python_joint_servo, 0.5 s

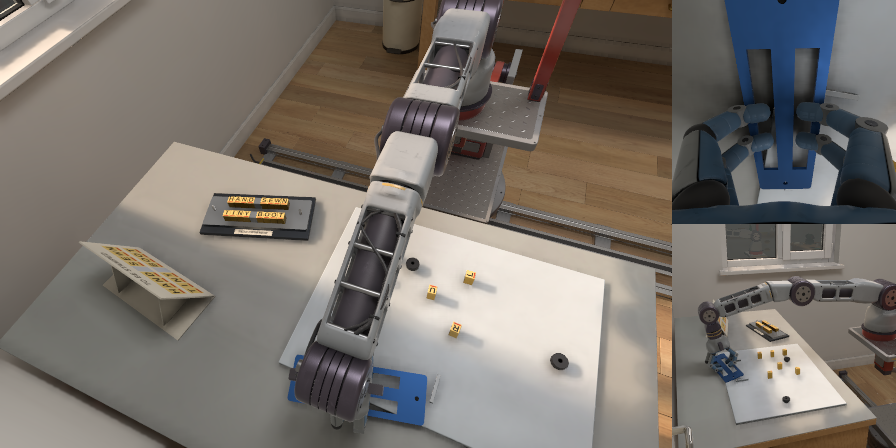R joints -1 78 27 0 86 169, 1040 17 10, -19 -1 -98, -96 -22 19, 25, tips 18 -21 130, 18 20 130, -18 20 131, -18 -20 130. Torso joints 386. Camera 1184 109 758, -50 -29 -82, -39 92 -8
arm.servo_j([-0.025, 1.362, 0.469, -0.004, 1.502, 2.944])
arm.gripper.move(0.025)
arm.move_thumb(0.018, -0.021, 0.130)
arm.move_index(0.018, 0.020, 0.130)
arm.move_middle(-0.018, 0.020, 0.131)
arm.move_ring(-0.018, -0.020, 0.130)
torso.move(0.386)

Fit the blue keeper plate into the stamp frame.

arm.servo_j([-0.025, 1.365, 0.463, -0.004, 1.506, 2.944])
arm.gripper.move(0.015)
arm.move_thumb(0.018, -0.016, 0.131)
arm.move_index(0.018, 0.015, 0.130)
arm.move_middle(-0.018, 0.015, 0.131)
arm.move_ring(-0.018, -0.015, 0.131)
